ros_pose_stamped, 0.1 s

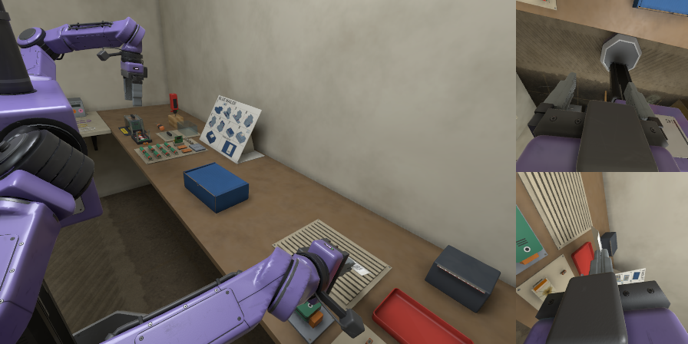R 472 -556 182, 91 1 -42, 42 0 91, 0. L 326 264 363, -14 0 -99, 0 -100 0, 91. Base. Camera 101 -711 563, 57 68 -46, 78 -63 5
right_pose: {position: {x: 0.4721, y: -0.5559, z: 0.1824}, orientation: {x: 0.594, y: 0.598, z: 0.382, w: 0.380}}
right_gripper: {position: 0.0004}
left_pose: {position: {x: 0.3260, y: 0.2640, z: 0.3626}, orientation: {x: -0.998, y: 0.001, z: 0.068, w: 0.001}}
left_gripper: {position: 0.0914}
base: {forward: 0.0000, left: 0.0000, turn_left: 0.000}

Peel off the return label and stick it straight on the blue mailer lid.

right_pose: {position: {x: 0.4747, y: -0.5560, z: 0.1811}, orientation: {x: 0.594, y: 0.598, z: 0.382, w: 0.379}}
right_gripper: {position: 0.0003}
left_pose: {position: {x: 0.3289, y: 0.2640, z: 0.3617}, orientation: {x: -0.998, y: 0.000, z: 0.070, w: 0.001}}
base: {forward: -0.0052, left: 0.0000, turn_left: 0.000}
